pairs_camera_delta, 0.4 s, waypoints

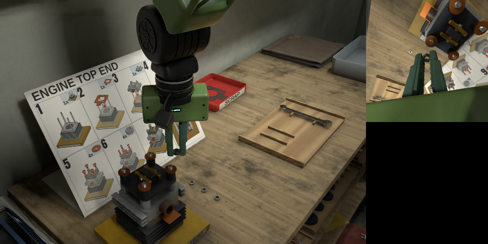R -12 62 686, 1 84 54, -100 5 -5, 12. Base. Camera 614, -1 -84 -54

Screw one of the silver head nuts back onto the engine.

position x=-12 y=+17 z=-9 rotation rx=-0.5 ry=-12.0 rz=-7.8 grip=-12 | base forward=+0 left=+0 turn_left=+0.0
